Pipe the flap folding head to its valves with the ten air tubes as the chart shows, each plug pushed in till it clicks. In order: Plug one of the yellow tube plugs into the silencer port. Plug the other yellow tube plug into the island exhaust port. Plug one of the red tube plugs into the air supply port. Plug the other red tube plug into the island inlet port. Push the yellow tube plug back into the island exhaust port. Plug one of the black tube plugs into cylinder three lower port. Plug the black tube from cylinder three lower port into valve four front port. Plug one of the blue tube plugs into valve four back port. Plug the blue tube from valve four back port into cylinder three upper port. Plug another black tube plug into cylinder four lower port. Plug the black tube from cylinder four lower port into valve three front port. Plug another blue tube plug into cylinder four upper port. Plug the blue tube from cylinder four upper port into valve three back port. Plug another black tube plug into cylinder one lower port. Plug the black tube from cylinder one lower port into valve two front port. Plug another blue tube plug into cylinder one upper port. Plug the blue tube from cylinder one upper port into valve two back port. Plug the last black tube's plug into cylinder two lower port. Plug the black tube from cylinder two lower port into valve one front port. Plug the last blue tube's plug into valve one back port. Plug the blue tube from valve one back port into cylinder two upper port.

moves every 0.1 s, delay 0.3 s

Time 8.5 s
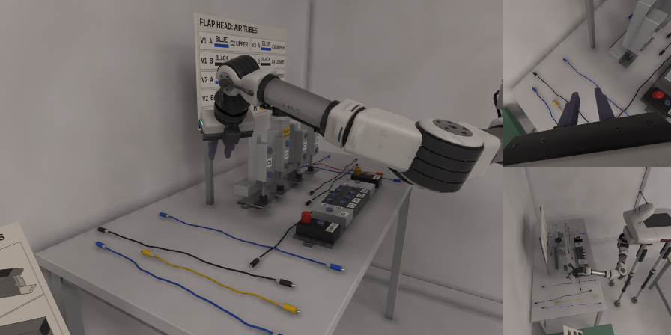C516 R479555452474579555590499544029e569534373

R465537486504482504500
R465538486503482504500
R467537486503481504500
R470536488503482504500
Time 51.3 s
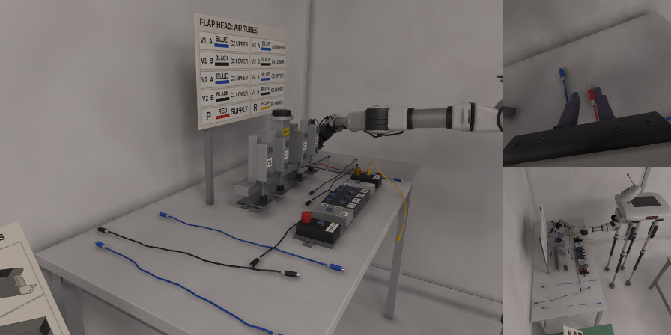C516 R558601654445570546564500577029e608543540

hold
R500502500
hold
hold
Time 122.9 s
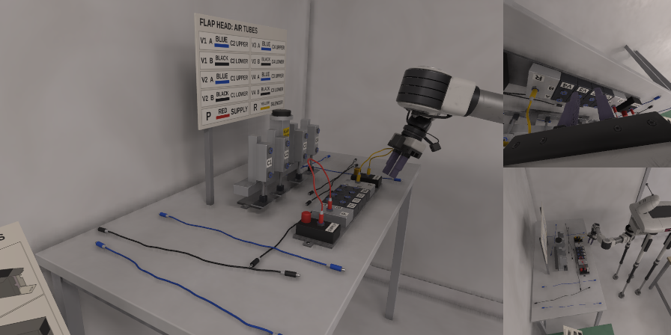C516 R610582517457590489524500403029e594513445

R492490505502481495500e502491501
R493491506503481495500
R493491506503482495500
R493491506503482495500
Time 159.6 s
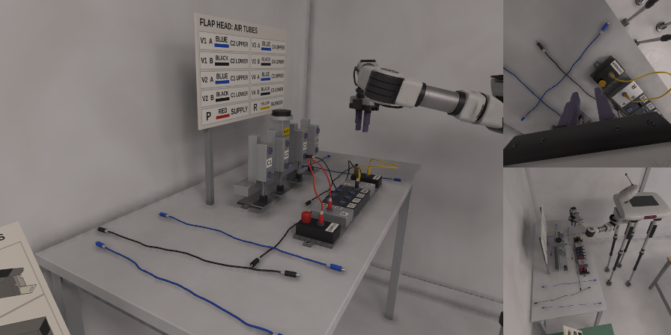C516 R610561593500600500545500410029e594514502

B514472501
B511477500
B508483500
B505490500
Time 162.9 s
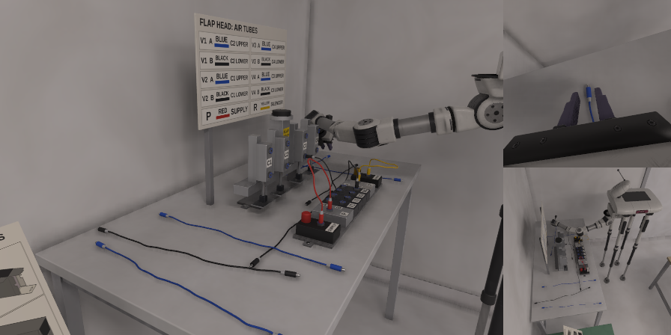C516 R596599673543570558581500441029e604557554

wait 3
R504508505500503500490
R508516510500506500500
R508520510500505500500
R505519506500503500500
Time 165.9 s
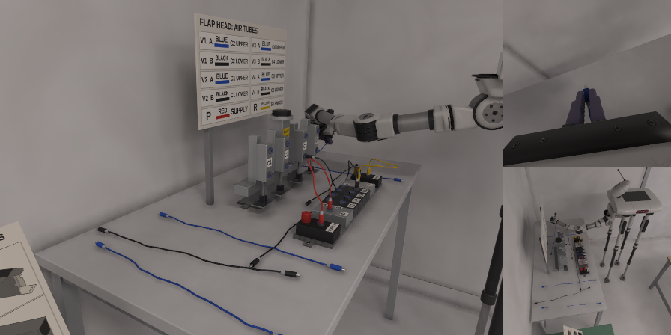C516 R599592676547569555576500435011e605553560

R514467496494487504500
R517460496493484504500
R518458495493483504500
R518458495493483503500
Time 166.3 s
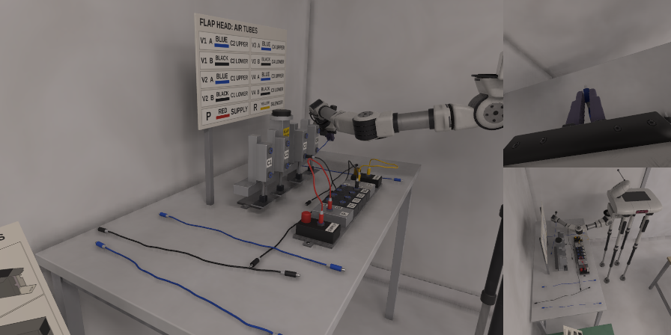C516 R602586676540572556581500442011e603551557

R518457495492484502500
R518457495492483502500
R519458494492483502500
R519458494492483501500
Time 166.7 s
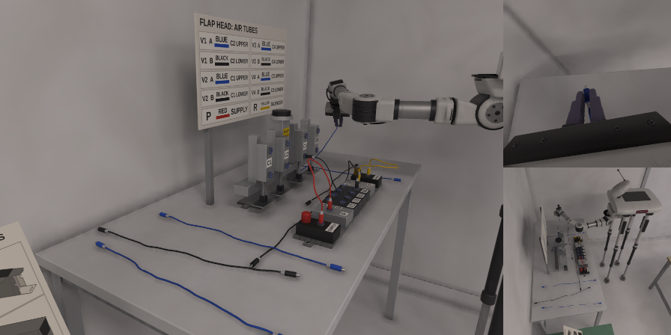C516 R610565673520581555594500467011e599530551

R519457494492483500500
R519457494491483500500
R519457494491483500500
R520458494492483500500e519472518
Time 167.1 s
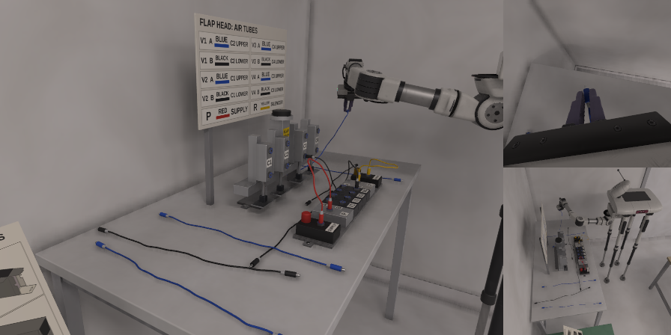C516 R619547671504587548600500492011e603511554

R520458493492483499500e518483521
R520459492491483498500e519489524
R517462490491483498500e520485521
R513469486492483498500
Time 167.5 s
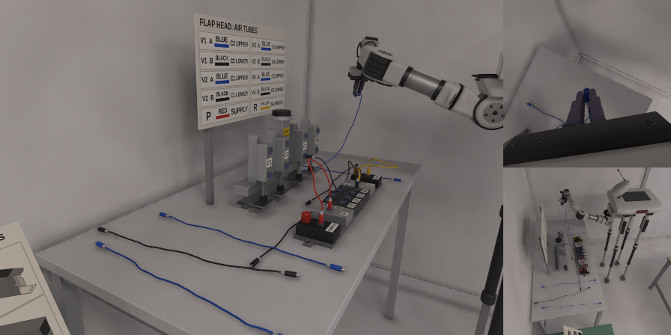C516 R627528668494593537598499518011e611499561

R506478480493483497500
R500488473493483496500
R492498466492483495500
R487506460492484495500
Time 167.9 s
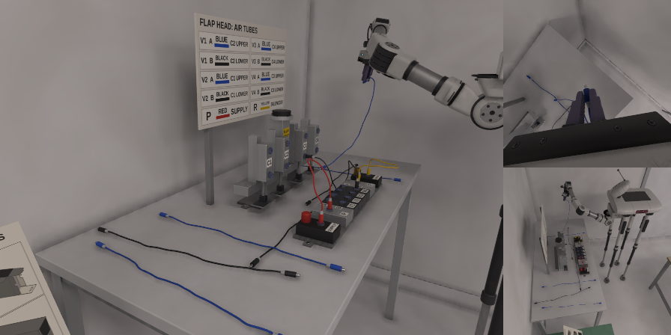C516 R633515663490596525592500540011e616493566

R484512457493484495500
R482514456493483494500
R482514455494483494500
R482514455494483494500
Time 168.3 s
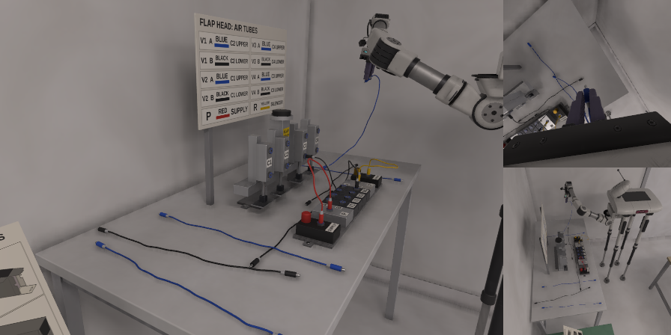C516 R629515647491599512579499561011e614490560

R483515455494483493500
R483515456495483492500
R483514457496483492500
R483513457496483492500e492506457
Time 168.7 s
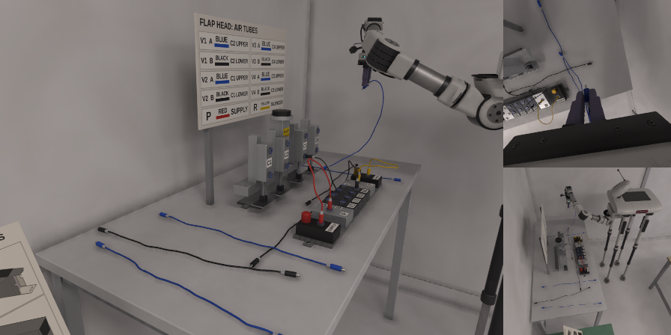C516 R621521628498600502560499580011e607492544

R483514457496483492500
R485513460497485493500
R491508475498491495500
R497502491
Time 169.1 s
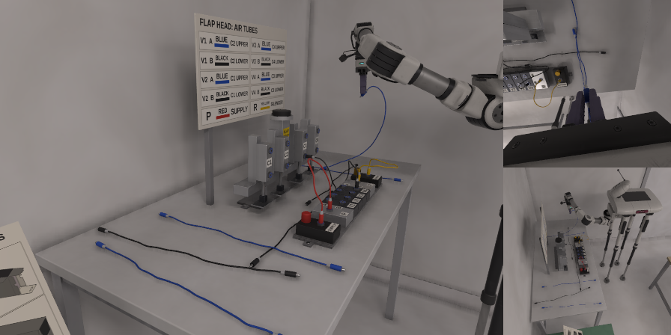C516 R613528607511599497535499594011e601496522

hold
hold
R493506482499493497500
R485511464499485494500
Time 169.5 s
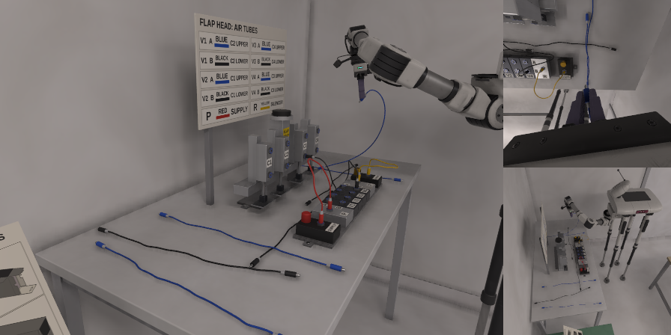C516 R611530601516599496527499596011e601498515

R482513457499482492500
R484513458499483491500
R484514459499484491500
R483513459500483492500
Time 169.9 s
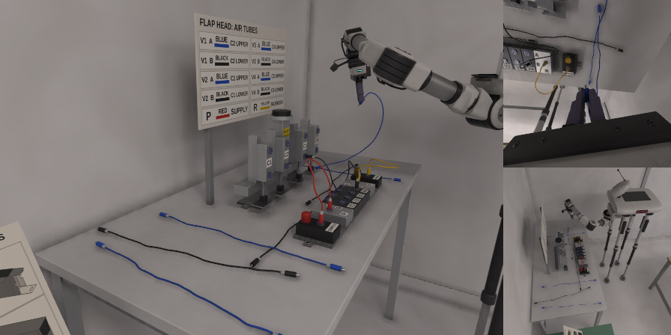C516 R607533591522598498513499599011e601500507

R483513459501483492500
R483513459501483492500e519506458
R483513459502483492500e521503461
R483512460502483492500
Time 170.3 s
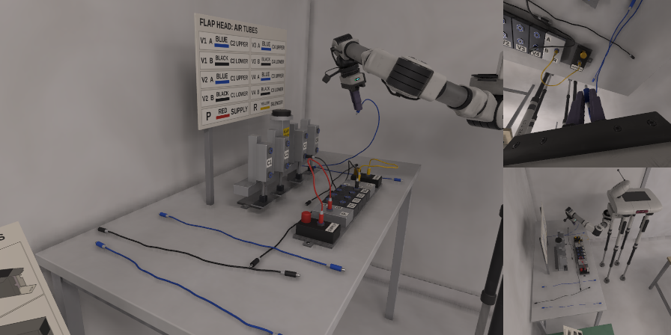C516 R599540571535594507484499599011e606508483

R482513459503483492500
R482514460503483493500
R483515462503484493500
R484516465504484493500
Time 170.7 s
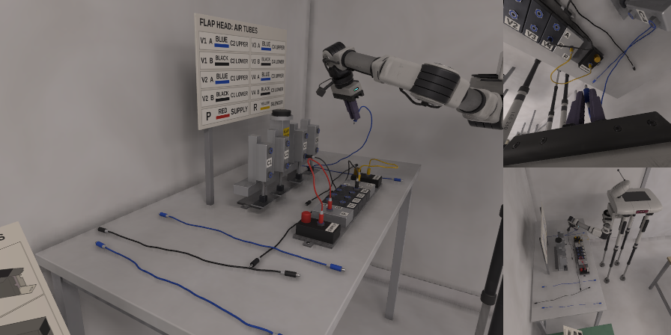C516 R591546553543588520459499591011e615512467

R486522472505483494500
R489529480505483494500
R493536490505483494500
R496541497506483495500
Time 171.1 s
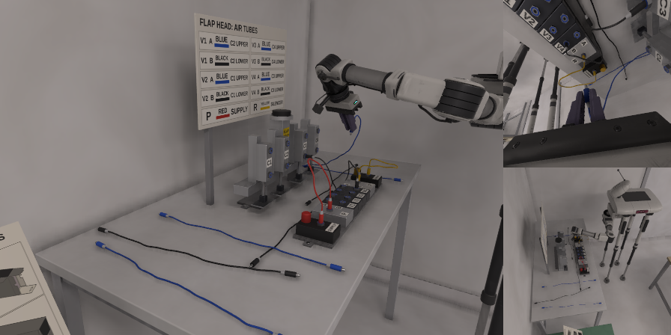C516 R584553538544582537438499578011e623521455

R498543501506483495500
R499542502506485496500
R499538501504490498500
R500533501
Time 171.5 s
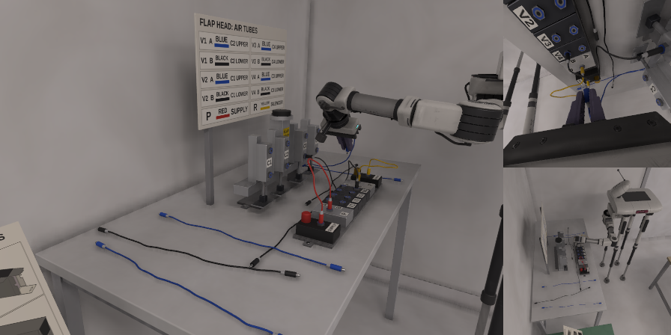C516 R582570536539574554420499560011e630533448

R500526500
R500519500e501512501
R500510500
hold
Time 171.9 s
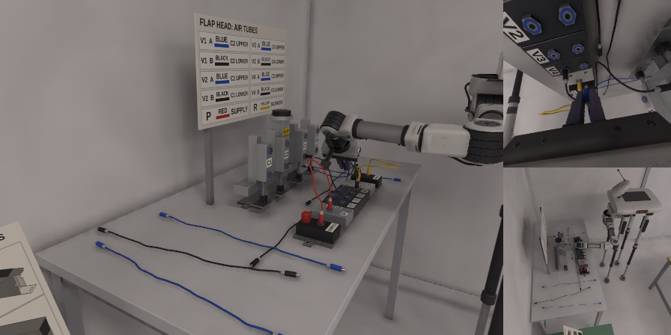C516 R582584536536571560415499552011e634541446

hold
hold
hold
hold
hold
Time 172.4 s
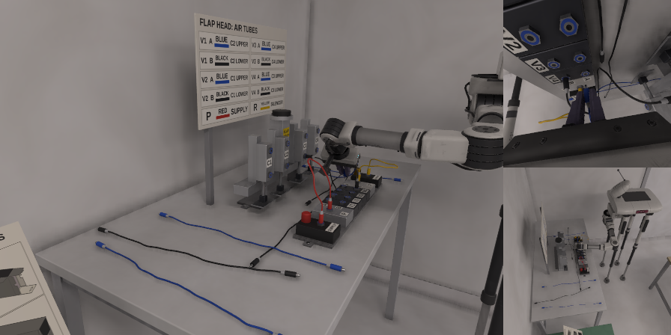C516 R582587536536572560415499552011e634544447

R500504502499500499500
R500509504
R501512505499500499500
R501513504498500499500
R500511502
R500509501
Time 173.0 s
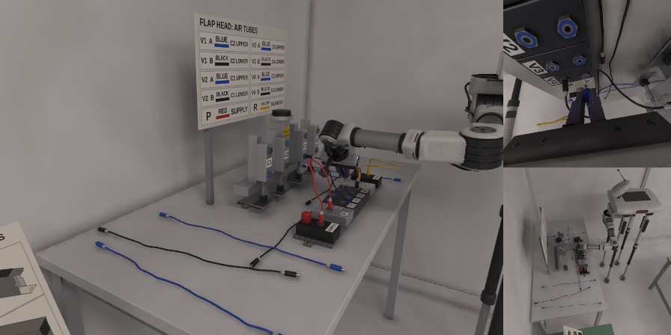C516 R582591538537572559415500552011e633545448

R500508500
R500507500
hold
hold
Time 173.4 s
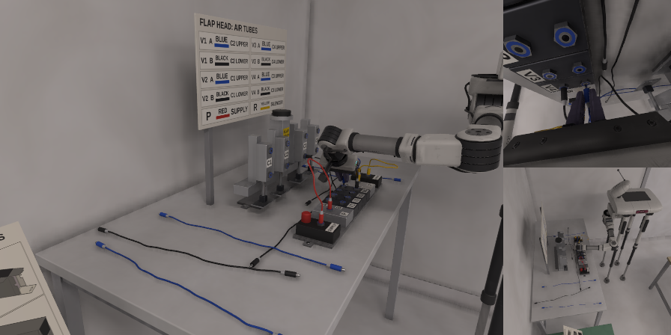C516 R582595538537572558415502552011e632547448

hold
R500505499
R500507499
R500509499
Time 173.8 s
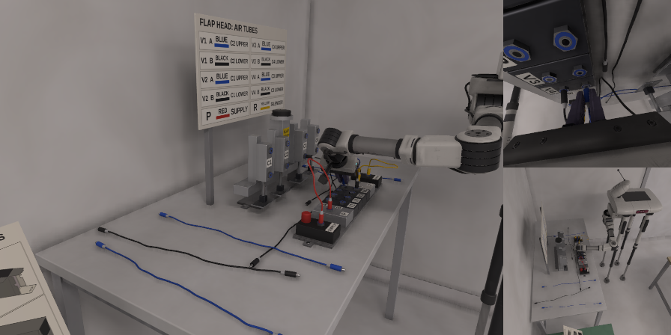C516 R582595538537572558415501552011e632547449

R500510500
R500509500
R500508499
hold
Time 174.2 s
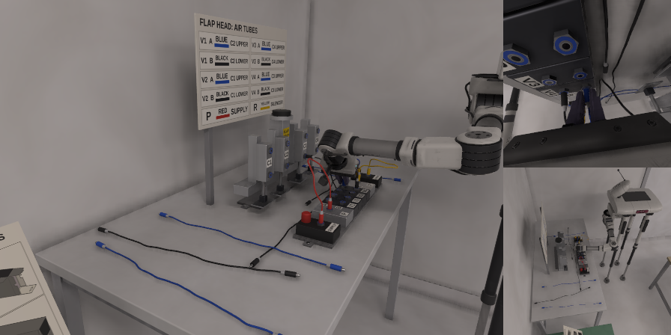C516 R582597538537572559415501552011e632548449

hold
R500505500
R500501500
R500499499
R500498499
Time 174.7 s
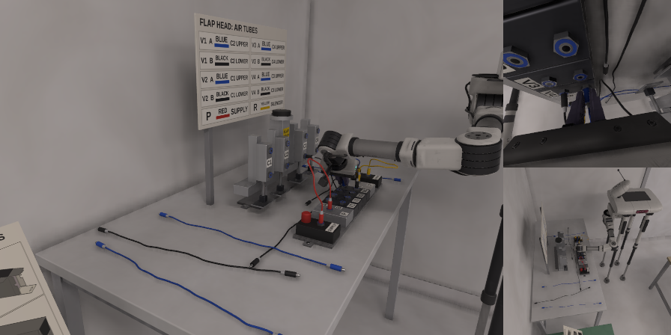C516 R582597538537571559415501552011e632548449

hold
hold
R500499499500500500517
hold
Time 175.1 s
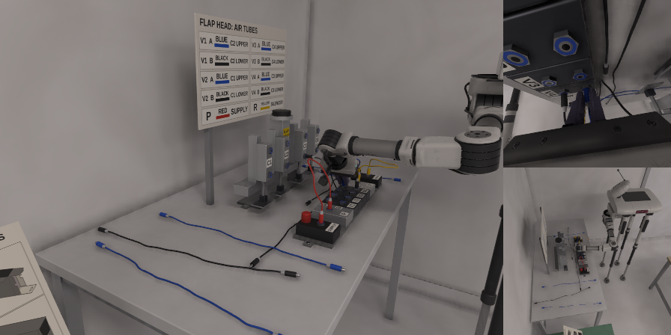C516 R582597538537573558415501552011e632547449

R500500499
hold
hold
hold
hold
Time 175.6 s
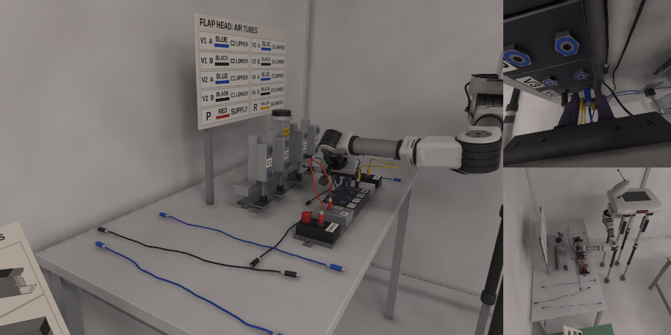C516 R582597538537573558415501552028e632547448

hold
R496497494
R492492487
R489478482
R489464482500501500500
R493457486497504501500
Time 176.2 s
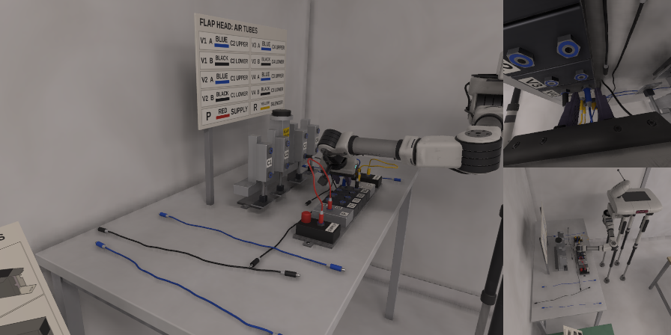C516 R580595535537573558415501552028e632546448

R497455491494509504500e491472504
R498455494492512506500e488468508
R499456497492514507500
R501457500492514507500
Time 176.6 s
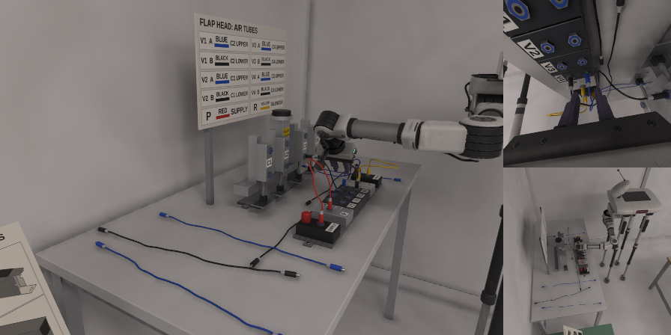C516 R577578529538576552418501558028e630536448

R503461503492514508500
R505469510492514509500
R508478518492515509500
R512488527493515509500
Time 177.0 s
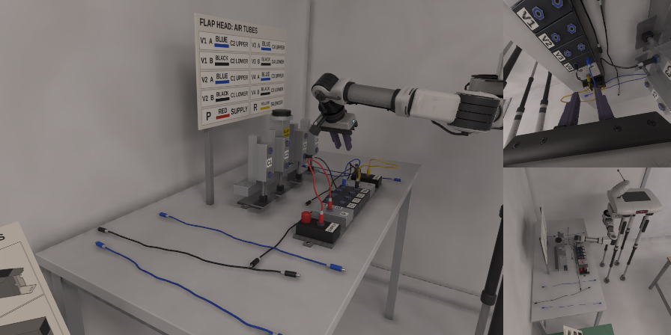C516 R577560529538586535432501573028e626521453

R515495534493514510500
R516499539494514510500
R516500541495514510500
R516501541496514511500
